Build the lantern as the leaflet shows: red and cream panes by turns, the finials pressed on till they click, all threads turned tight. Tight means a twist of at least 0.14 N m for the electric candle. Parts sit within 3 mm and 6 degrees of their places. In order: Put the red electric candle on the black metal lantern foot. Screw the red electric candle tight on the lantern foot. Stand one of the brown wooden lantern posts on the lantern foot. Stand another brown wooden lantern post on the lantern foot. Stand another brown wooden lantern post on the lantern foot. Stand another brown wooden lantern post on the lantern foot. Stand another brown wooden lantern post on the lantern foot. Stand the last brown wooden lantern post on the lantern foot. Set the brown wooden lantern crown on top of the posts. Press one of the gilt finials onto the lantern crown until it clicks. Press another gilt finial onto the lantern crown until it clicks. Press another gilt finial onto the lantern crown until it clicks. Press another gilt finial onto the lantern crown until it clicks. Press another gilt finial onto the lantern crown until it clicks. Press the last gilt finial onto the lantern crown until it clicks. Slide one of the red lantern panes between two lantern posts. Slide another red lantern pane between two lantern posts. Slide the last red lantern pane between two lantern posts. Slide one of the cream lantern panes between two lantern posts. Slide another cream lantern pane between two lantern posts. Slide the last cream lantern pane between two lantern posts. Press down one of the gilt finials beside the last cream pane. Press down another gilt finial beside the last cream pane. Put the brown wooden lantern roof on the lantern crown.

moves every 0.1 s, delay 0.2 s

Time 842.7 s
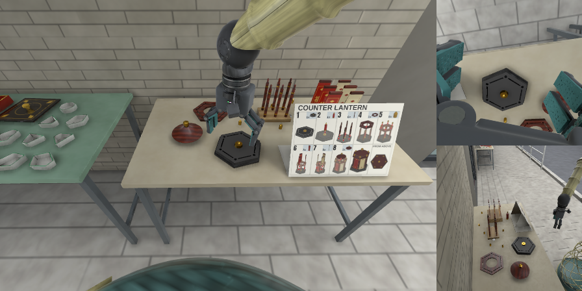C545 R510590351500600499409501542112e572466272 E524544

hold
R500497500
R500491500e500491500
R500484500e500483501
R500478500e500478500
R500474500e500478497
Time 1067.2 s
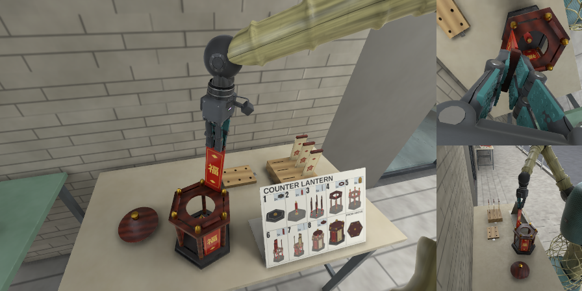C538 R499586361493600503448499415011e607486316 E485537

R500502499
R499504500
R499505500
R499503500
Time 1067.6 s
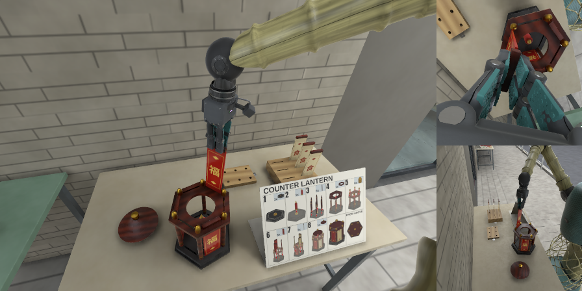C538 R500587361493600503448499415011e607486316 E485537

hold
hold
R493511503498499497500
R488523506497499494500e470500521
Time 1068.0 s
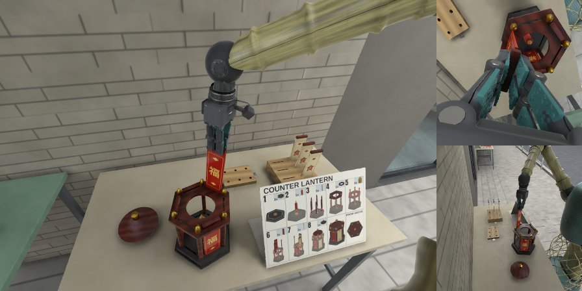C538 R499588361493600503448499415011e607487316 E485537

R488532507497500494500e470503523
R492536504498500497500e477506521
R498543500e482509520
R501548499e484511520
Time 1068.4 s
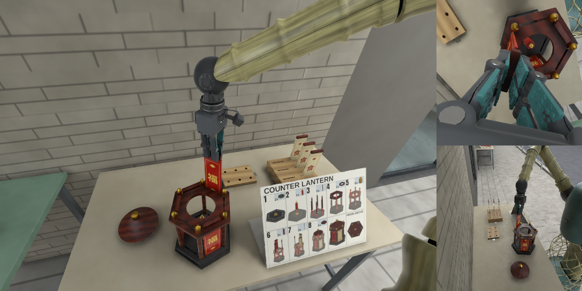C538 R496601363500600498448499414011e595488326 E485537

R500550500e484512520
R499547500e482512520
R500537499e485511516
R501526499e489508512
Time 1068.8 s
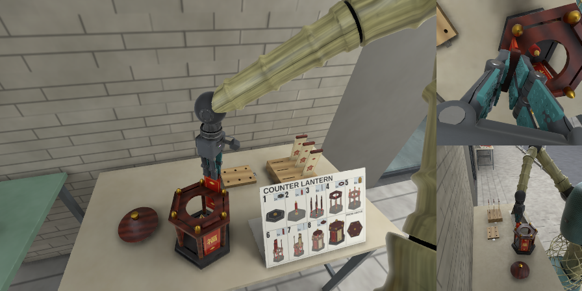C538 R495622363500600499448499414011e587493335 E485537

R501513499e494504506
Re498501501
hold
hold
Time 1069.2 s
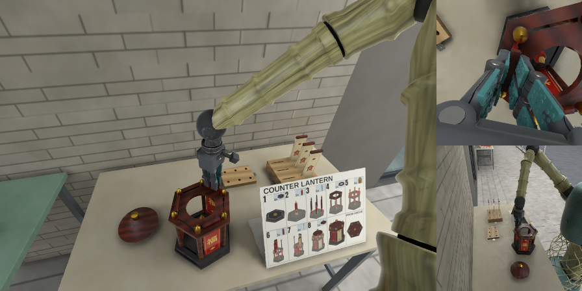C538 R495630363500600499448499414011e584495338 E485537

R500500500
R500501501
R500502500
R500504500
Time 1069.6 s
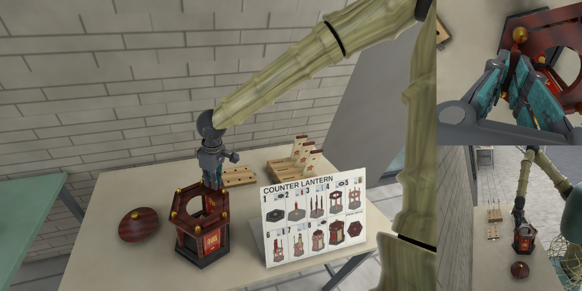C538 R495630363500600499448499414011e584495338 E485537

R500505500
R500504500
hold
hold
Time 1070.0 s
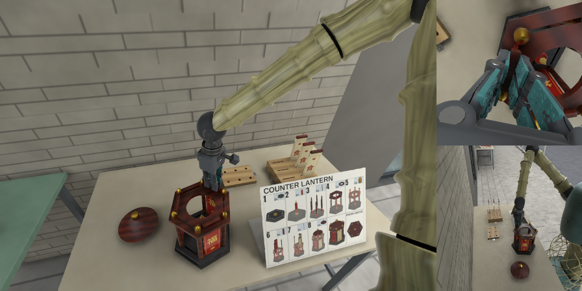C538 R496632363500600499448499414011e583496339 E485537

hold
R499505499
R500510499500500499514e495505505
R500507500e497504504
R500502500500500500500
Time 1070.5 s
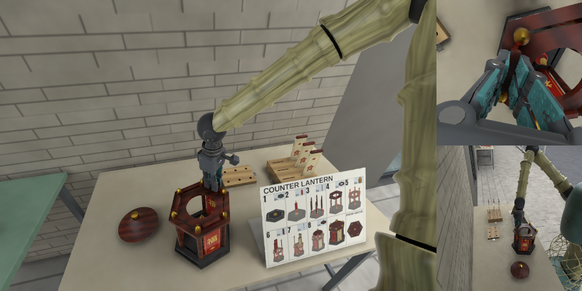C538 R496634363500600499448499414011e582497340 E485537

hold
hold
hold
R499484500
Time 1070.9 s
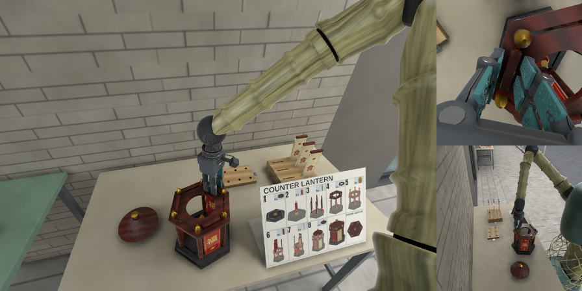C538 R496635363501600499448499414026e582497341 E485537

R500467500500502500500
R505458501500510500500e518484478
R511458504500518500508e521483475
R520466510500521500500e523486475
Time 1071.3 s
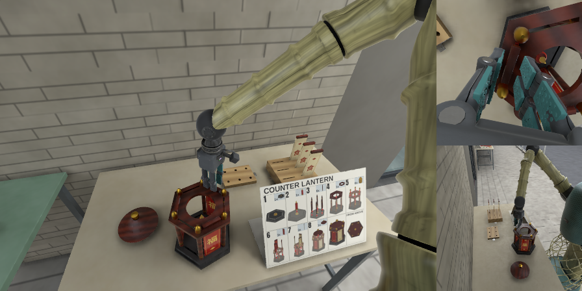C538 R496625363500600499445499416026e587492334 E485537

R530475516500521499500e526491477
R538486519500522499500e527496481
R543496520500523500500e526499483
R546500522500524500500e524500484
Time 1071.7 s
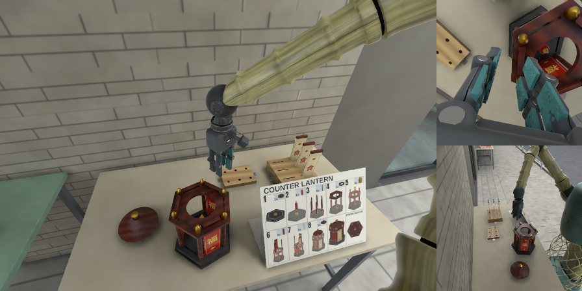C538 R509611369500600499419500441034e598488324 E485537

R548501523500525499500e522501485
R548502523500525499500e520501486
R548502523500525499500e518501487
R549502523500525499500e516501487
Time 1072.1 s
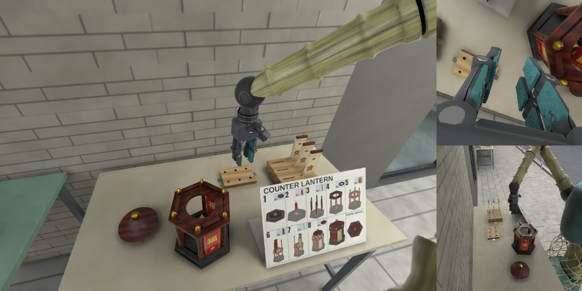C538 R530612379499600499403499475034e610489317 E485537

R548502523500525499500e514501488
R548501523501525499500e512501490
R548501523501525499500e510500491
R548502523500525499500e507501494
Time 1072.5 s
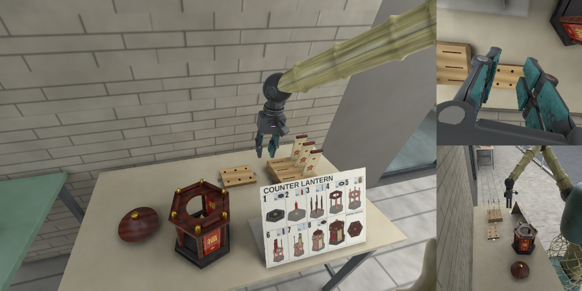C538 R551613389499600499401499513034e617490312 E485537

R548502523500525499500e506502496
R548502524500525499500e505502497
R549501523500525499500e504502499
R549501523501525498500e503503500
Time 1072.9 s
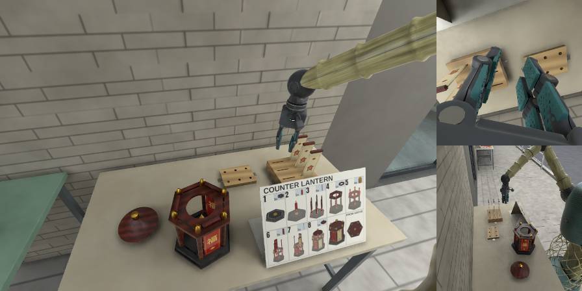C538 R570613397499600499411500545034e621492309 E485537

R547501523501524499500e502504502
R547502522500524499500e501504505
R545502521500524499500e501505507
R541508520500523499500e500507510
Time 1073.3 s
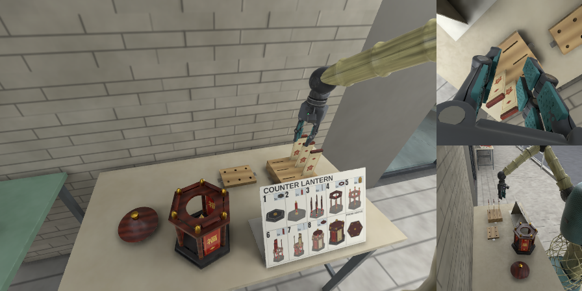C538 R594614408499600499437500578034e623494310 E485537

R536516517501521499500e499510513
R527526513501520499500e497511516
R518533509500518499500e494512519
R508531505500512499500
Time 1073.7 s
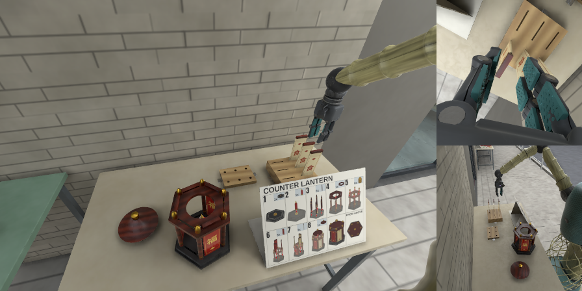C538 R610621415499600499467501594034e624498315 E485537

R502524501501506500500
R499512499501502500500
R499503498
hold
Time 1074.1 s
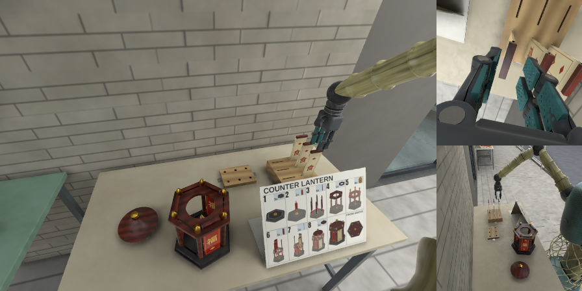C538 R613632417499600499478501598034e622502321 E485537

hold
R499506500
R500512500
R500514500
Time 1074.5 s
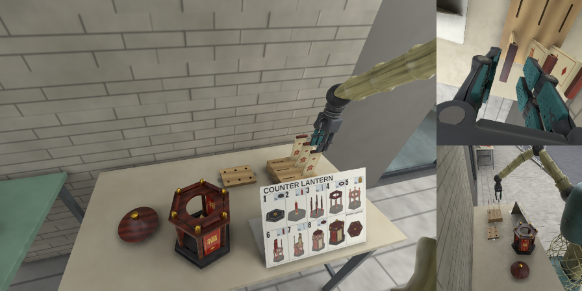C538 R613633417500600499478501598034e622502322 E485537

R499511500e502506505
R499505500e502504502
Re501501500
hold
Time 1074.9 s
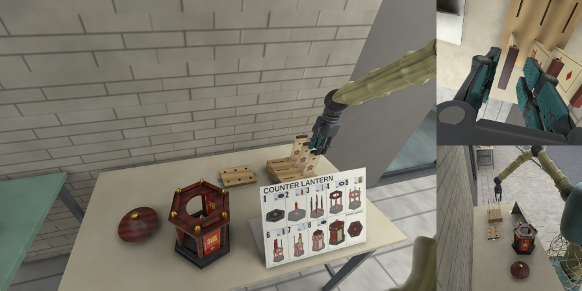C538 R613638417500600499478501598034e622505324 E485537

R499499499500500500466
hold
hold
hold
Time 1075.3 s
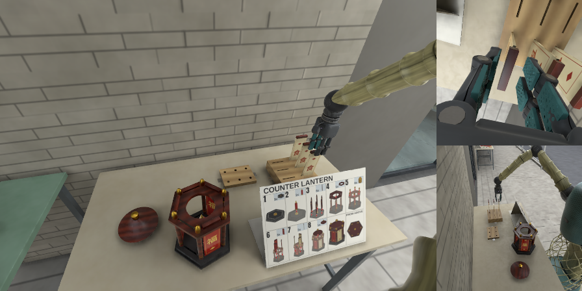C538 R613638417500600499478501598020e622505323 E485537

hold
hold
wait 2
R499489500
R499479500
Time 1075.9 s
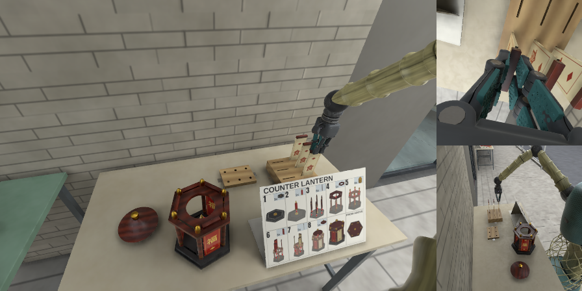C538 R613638417500600499478501598011e622505323 E485537

R499475499
R499474499e501490489
R499469500e501489487
R499464499e499486485
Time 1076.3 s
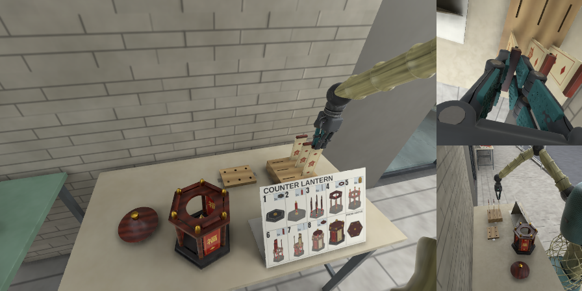C538 R613628417499600499478501598011e622500319 E485537

R493460497e496483484
R484459493500499499500e492480484
R473466489e487478485
R464474485500498499500e484479487
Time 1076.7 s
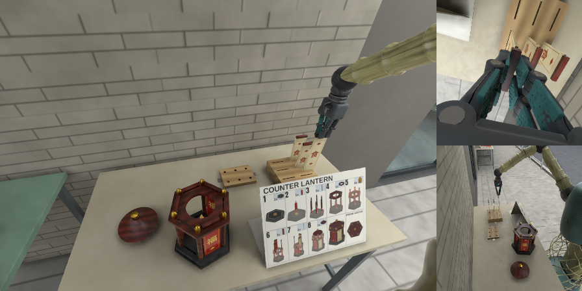C538 R610612415500600500478500597011e620493312 E485537

R458479483500497499500e482479487
R454480481e480479488
R453480481500498500500e480479488
R453481481500497500500e480481488
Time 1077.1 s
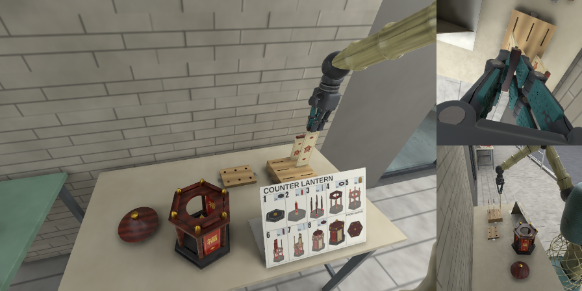C538 R590600408502600500474500597011e612483306 E485537

R453481480500497500500e479482488
R453481480500497500500e479483488
R453480481500497500500e479484488
R453481481500497499500e478485489
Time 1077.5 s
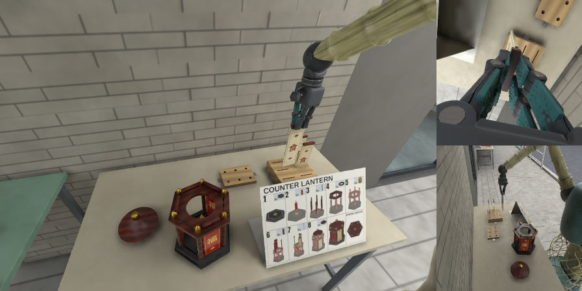C538 R569592399503600501470500595011e602474301 E485537

R453481481500497499500e478486489
R453481481500497500500e478486489
R453480481e478487489
R453481481500498500500e478488490
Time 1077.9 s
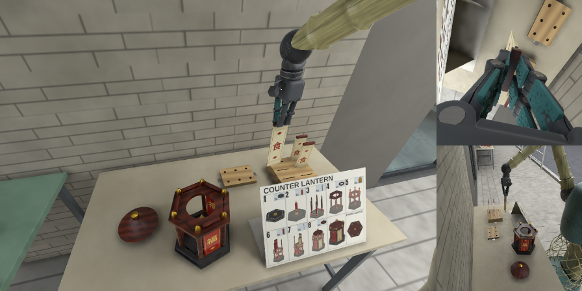C538 R551584392504600502466500594011e591467295 E485537

R453481481500497500500e477489490
R453480481500497500500e477490489
R453480481500497500500e477491490
R452481481500497499500e476491491
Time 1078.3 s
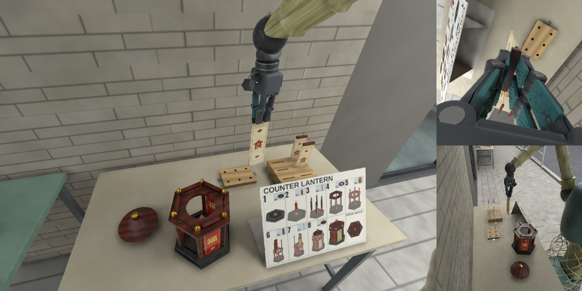C538 R530576384505600502463500593011e580462290 E485537

R453481481500497499500e476492491
R453481481500497500500e477493491
R453481481e477494491
R454481481500498500500e476494491
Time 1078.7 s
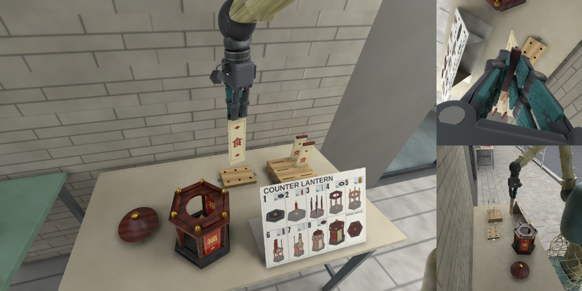C538 R507566375507600503458500591011e569458286 E485537

R455481482500497500500e476495492
R455483482500497500500e476496493
R457493483500498500500e475498497
R461504485500498500500e474500501
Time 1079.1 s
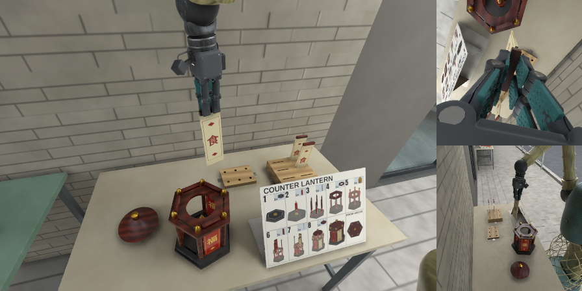C538 R489559368507600504455500589011e558455282 E485537

R466518487499498500500e474502505
R473529489500498500500e475503509
R484539494e480504513
R493542497e484506515
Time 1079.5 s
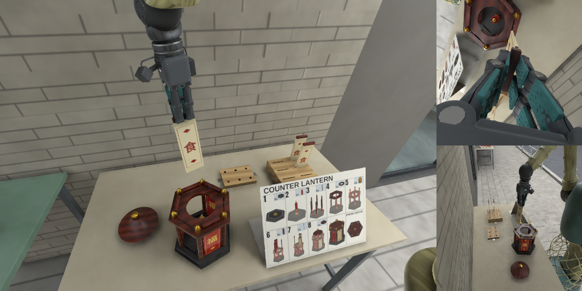C538 R473568362508600504452500588011e546456283 E485537

R498536500
R500525500
R501513499
hold
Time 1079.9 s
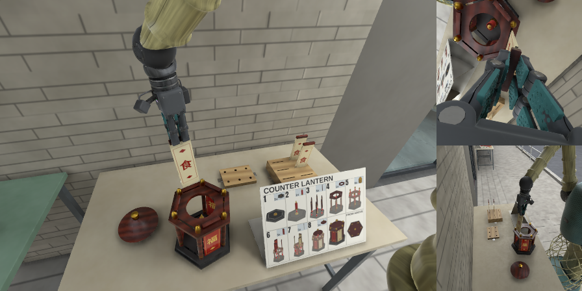C538 R472582361508600504452500588011e539458288 E485537

hold
hold
hold
hold
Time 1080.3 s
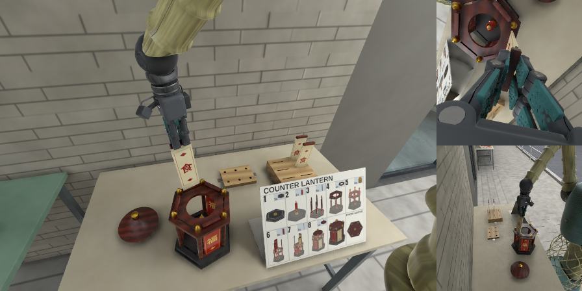C538 R472583361508600504452500588011e539458289 E485537

R500502499
R500505499
R499506500
R499505500
R498503499
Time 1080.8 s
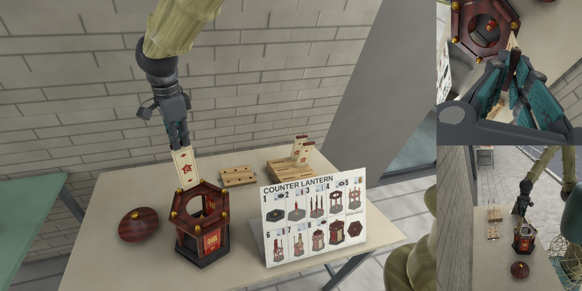C538 R472584361508600504452500588011e538458290 E485537

R497502498
R498502498
R499503499
R500505500
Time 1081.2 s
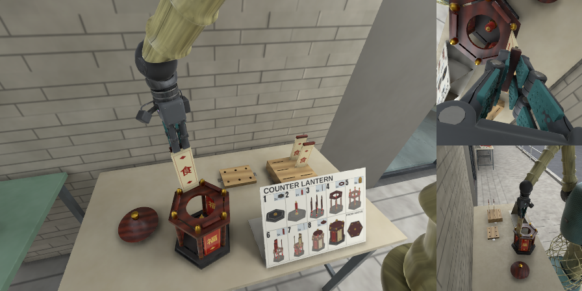C538 R471586361508600504452500588011e537458290 E485537

R501506500
hold
hold
hold
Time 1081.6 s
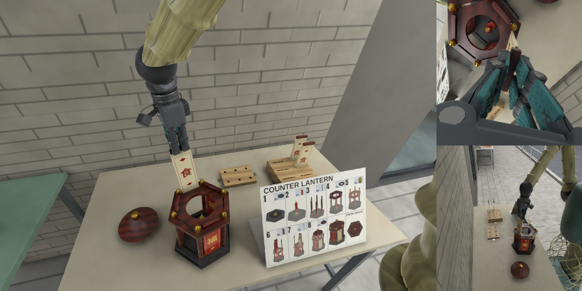C538 R472588361508600504452500588011e536459290 E485537

R507510504498500503500e515505517
R513522508496500507500e526509530
R513531509496500507500e518511530
R509535506497500504500e505512526
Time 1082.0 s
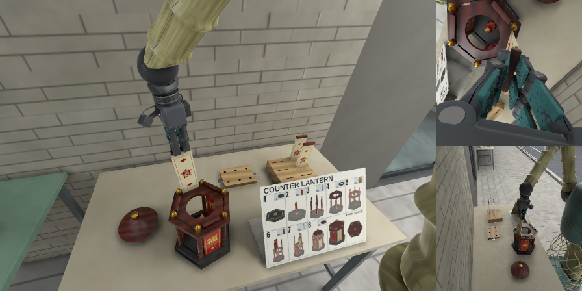C538 R475593363503600502452500588011e542461297 E485537

R502542501e491513525
R499548499e479514524
R499550499e474516524
R500548500
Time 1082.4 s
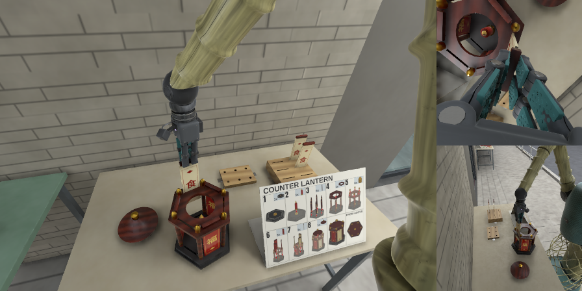C538 R477611364500600499452501588011e539467309 E485537

R501538500
R500527499
R500513499
R500503499
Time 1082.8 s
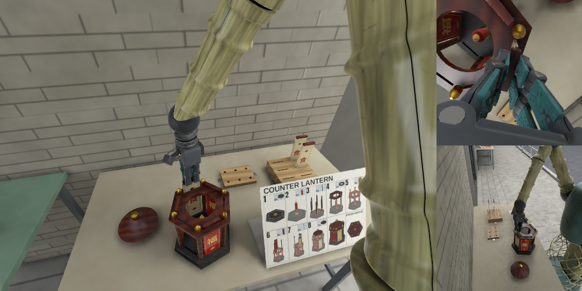C538 R477629364500600499452501588011e530474318 E485537

R500499500500500501500
hold
R500500500500500500500
hold
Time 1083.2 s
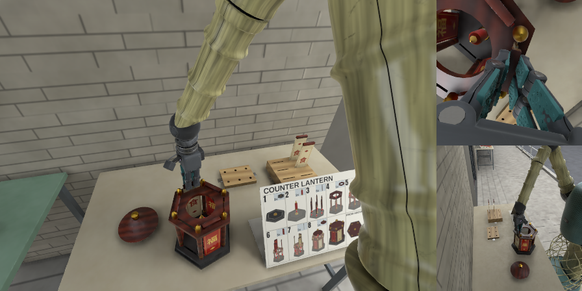C538 R477630364499600499452500588011e529474318 E485537

R500502500
R501505500
R501505500
R500504500
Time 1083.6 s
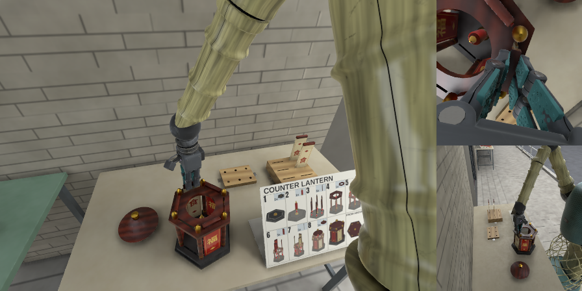C538 R477631364499600499452500588011e529475319 E485537

hold
R500501499
hold
hold
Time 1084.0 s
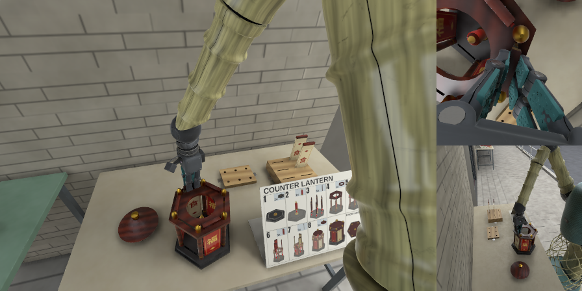C538 R477632364499600499452500588011e528475319 E485537

R500504500
R500509500500500500514
R499507500
hold
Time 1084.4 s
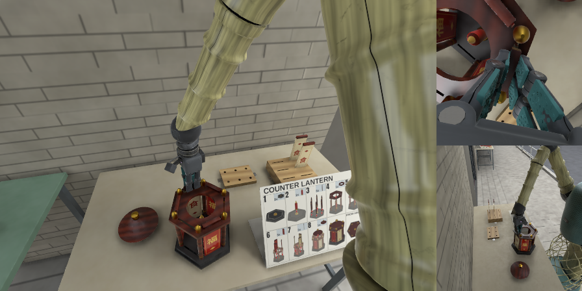C538 R477634364499600499452501588011e527476321 E485537

hold
hold
R500500500
hold
